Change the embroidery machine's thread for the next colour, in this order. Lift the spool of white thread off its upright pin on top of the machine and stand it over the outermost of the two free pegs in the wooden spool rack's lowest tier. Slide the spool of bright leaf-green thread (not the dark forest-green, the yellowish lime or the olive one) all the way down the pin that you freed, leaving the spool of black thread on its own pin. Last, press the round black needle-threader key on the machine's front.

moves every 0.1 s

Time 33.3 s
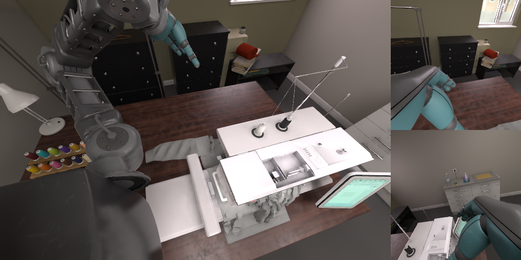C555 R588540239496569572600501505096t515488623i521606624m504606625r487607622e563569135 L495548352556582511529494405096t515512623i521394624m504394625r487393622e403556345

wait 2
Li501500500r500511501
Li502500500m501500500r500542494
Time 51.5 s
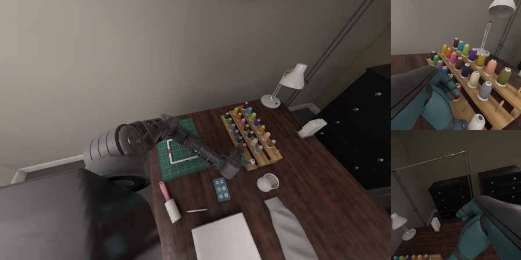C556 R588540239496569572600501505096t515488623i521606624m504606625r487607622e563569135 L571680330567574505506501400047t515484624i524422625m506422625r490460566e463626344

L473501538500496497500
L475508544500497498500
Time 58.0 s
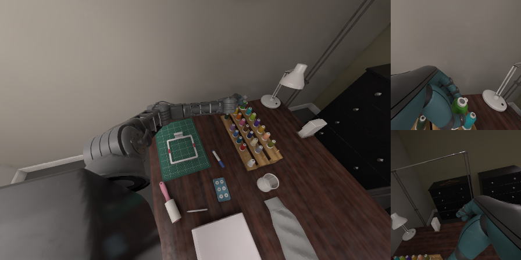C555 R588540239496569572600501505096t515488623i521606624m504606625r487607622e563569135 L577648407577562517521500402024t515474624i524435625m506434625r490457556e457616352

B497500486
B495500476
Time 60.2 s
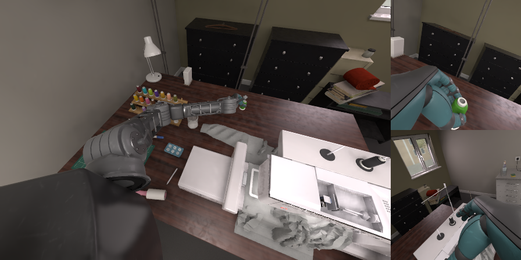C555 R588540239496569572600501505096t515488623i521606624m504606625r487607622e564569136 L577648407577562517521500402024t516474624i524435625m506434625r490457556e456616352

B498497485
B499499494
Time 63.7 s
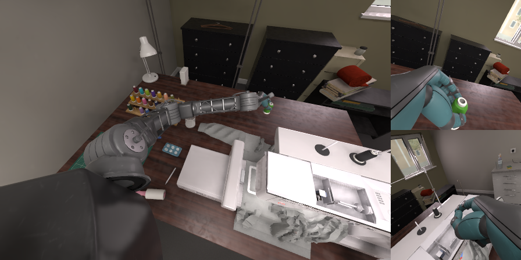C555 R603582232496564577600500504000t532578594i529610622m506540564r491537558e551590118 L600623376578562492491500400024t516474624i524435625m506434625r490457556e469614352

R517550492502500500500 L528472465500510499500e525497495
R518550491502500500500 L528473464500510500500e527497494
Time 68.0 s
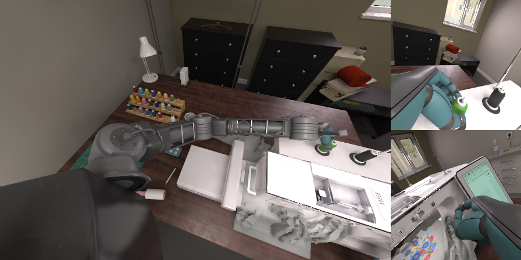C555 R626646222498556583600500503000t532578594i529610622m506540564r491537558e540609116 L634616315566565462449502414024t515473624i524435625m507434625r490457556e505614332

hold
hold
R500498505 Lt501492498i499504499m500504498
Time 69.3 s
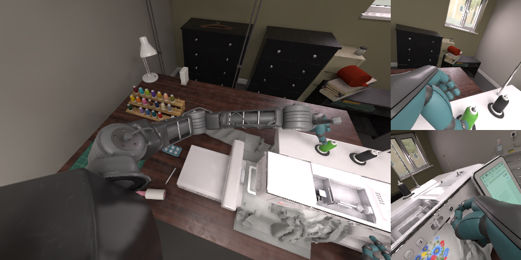C555 R628641237498556583600500503000t532578594i529610622m506540564r491537558e545614126 L624606320566565463449502414050t515486624i524421625m506421625r490459565e499613338

R502500508 L479478512500500500500e486492517
L487488507
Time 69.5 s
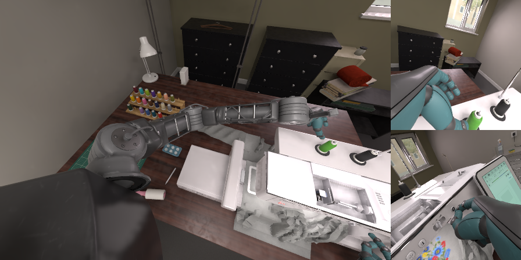C555 R629641238498556583600500503000t532578594i529610622m506540564r491537558e546614128 L620602323566565463449502414050t515486624i524421625m506421625r490459566e496611342

hold
R501500499
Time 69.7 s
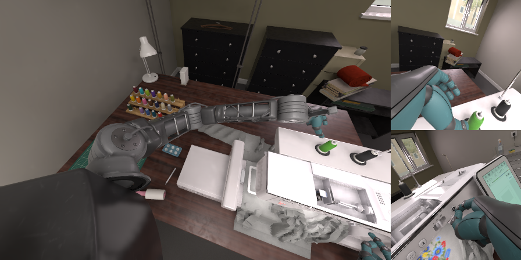C555 R629641238498556583600500503000t532578594i529610622m505540564r491537558e546614128 L620601323566565463449502414050t515486624i524421625m506421625r490459566e495610343

hold
R500500501
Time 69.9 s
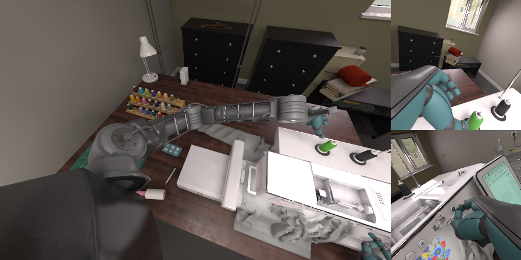C555 R629641238498556583600500503000t532578594i529610622m506540564r491537558e546614128 L620602323566565463449502414050t515486624i524421625m506421625r490459566e496610343

R501500503 L500499500
R502500504
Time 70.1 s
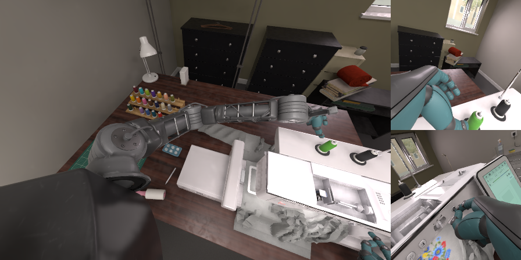C555 R629641239498556583600500503000t532578594i529610622m505540564r491537558e546614129 L620601323566565463449502414050t515486624i524421625m506421625r490459566e496610343

R502500505
R502500505
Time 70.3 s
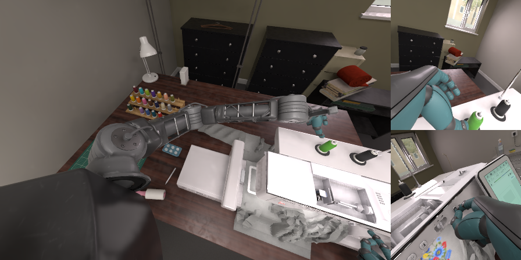C555 R630641240498556583600500503000t532578594i529610622m506540564r491537558e547615130 L620601323566565463449502414050t515486624i524421625m506421625r490459566e496610343

R502500506
R502500506
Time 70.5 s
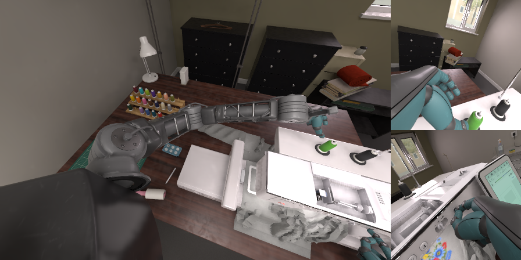C556 R630641240498556583600500503000t532578594i528609622m506540564r491537558e547615131 L620601323566565463449502414050t515486624i524421625m506421625r490459566e496610343

R502500507
R502500509
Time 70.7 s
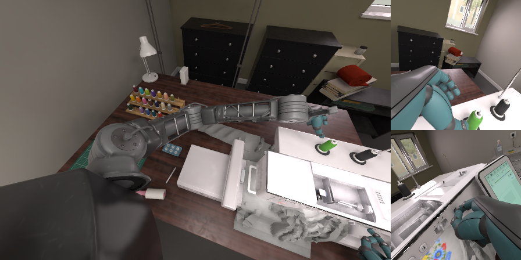C556 R631641241499556583600499502000t532578594i526608622m506540564r491537558e547615132 L620601323566565463449502414050t515486624i524421625m506421625r490459566e496610343

R499500501i503502499
Ri504503498
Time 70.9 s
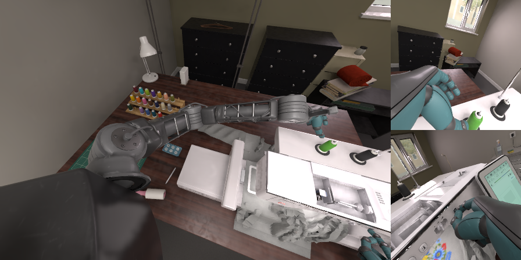C556 R631641241499556583600499502000t532578594i527609622m506540564r491537558e547615131 L620601323566565463449502414050t515486624i524421625m506421625r490459566e496610343

Ri504502499
R499500502
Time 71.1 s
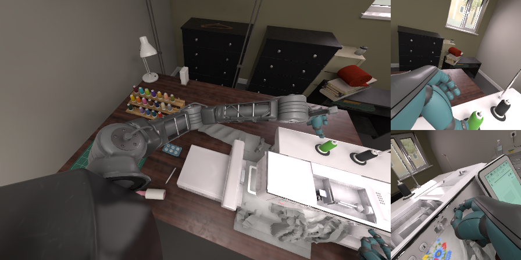C556 R630641240498556583600500502000t532578594i528610621m505540564r491537558e547615131 L620601323566565463449502414050t515486624i524421625m506421625r490459566e496610343

hold
Ri503501500
R498499498
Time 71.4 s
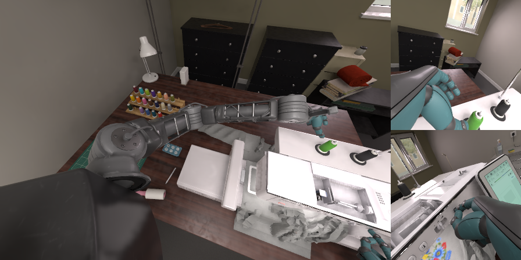C556 R630641240498556583600500502000t532578594i528610621m506540564r491537558e547615131 L620601323566565463449502414050t515486624i524421625m506421625r490459566e496610343

R495499490i503500500
R492500479i502500499
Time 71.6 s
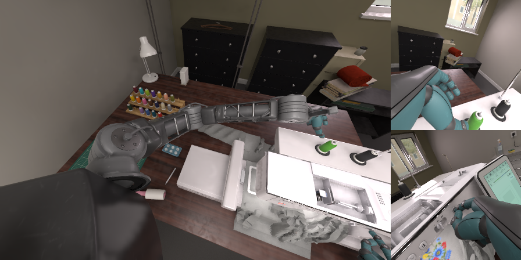C555 R629641238498556583600500503000t532578594i531611621m505540564r491537558e546615129 L620601323566565463449502414050t515486624i524421625m506421625r490459566e496610343

R489501467500499500500i499499500
R487501461i498499500
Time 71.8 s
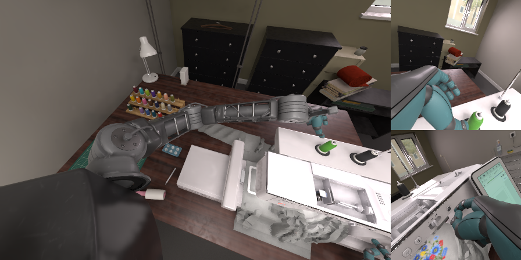C555 R627641232498556583600500503000t532578594i531611621m506540564r491537558e543613122 L620601323566565463449502414050t515486624i524421625m506421625r490459566e496610343

R487500460
R490500471
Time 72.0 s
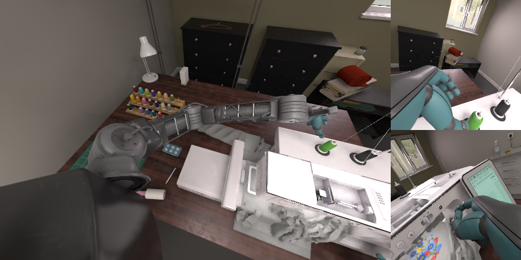C555 R624641223498556583600499503000t532578594i529610621m506540564r491537558e540609115 L620601323566565463449502414050t515486624i524421625m506421625r490459566e496610343

R495500487
R499500498
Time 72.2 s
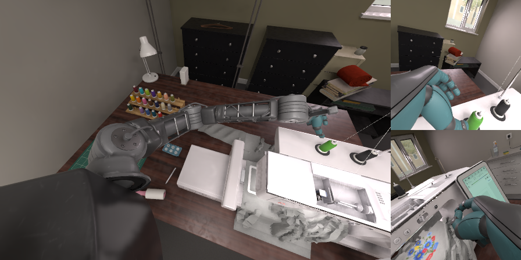C556 R623641219498556583600500503000t532578594i529610621m506540564r491537558e538607112 L620601323566565463449502414050t515486624i524421625m506421625r490459566e496610343

hold
hold
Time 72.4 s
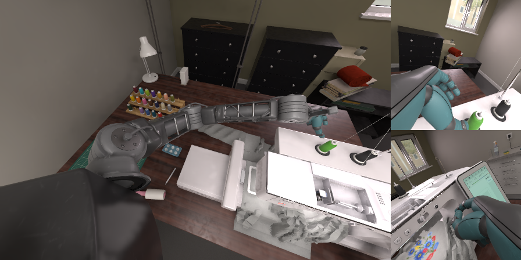C555 R623641220497556583600500504000t532578594i529610621m506540564r491537558e538607112 L620601323566565463449502414050t515486624i524421625m506421625r490459566e496610343

hold
hold
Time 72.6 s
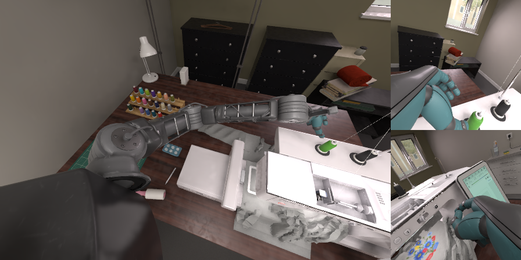C555 R623641219497556583600500504000t532578594i529610621m506540564r491537558e538607112 L620601323566565463449502414050t515486624i524421625m506421625r490459566e496610343

hold
hold
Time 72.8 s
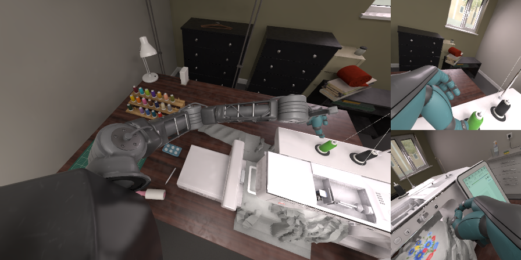C555 R623641219497556583600500504000t532578594i529610621m506540564r491537558e538607112 L620601323566565463449502414050t515486624i524421625m506421625r490459566e496610343

hold
hold
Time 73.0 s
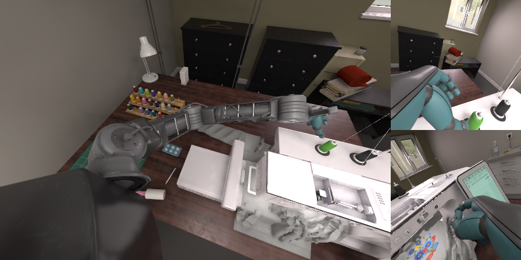C555 R623641219497556583600500504000t532578594i529610621m505540564r491537558e538607112 L620601323566565463449502414050t515486624i524421625m506421625r490459566e496610343

hold
hold
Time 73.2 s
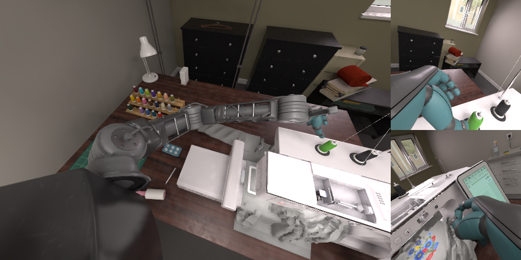C555 R623641219497556583600500504000t532578594i529610621m506540564r491537558e538607112 L620601323566565463449502414050t515486624i524421625m506421625r490459566e496610343

done
